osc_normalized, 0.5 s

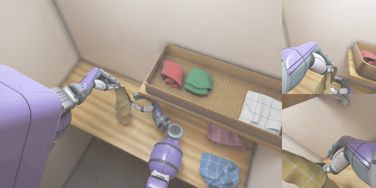R 538 37 932, -16 98 -5, 99 16 0, 25, tips 15 27 124, 21 67 125, 4 67 125, -13 67 122. L 476 64 1136, 43 -56 -71, -84 -53 -9, 0, tips 15 -40 125, 22 -50 126, 4 -48 126, -13 -47 122. Base. Camera 183 -213 1748, 42 26 -87, 44 -90 -5

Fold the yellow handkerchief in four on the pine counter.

[-0.024, 0.010, 0.001, 0.000, 0.000, 0.000, 0.57, -0.001, 0.030, -0.007, 0.000, -0.013, -0.003, 0.000, -0.007, 0.003, 0.000, -0.040, 0.000, 0.000, 0.000, 0.000, 0.000, 0.000, 0.000, 1.00, 0.000, 0.000, 0.000, 0.000, 0.000, 0.000, 0.000, 0.000, 0.000, 0.000, 0.000, 0.000, 0.000, 0.000, 0.000]
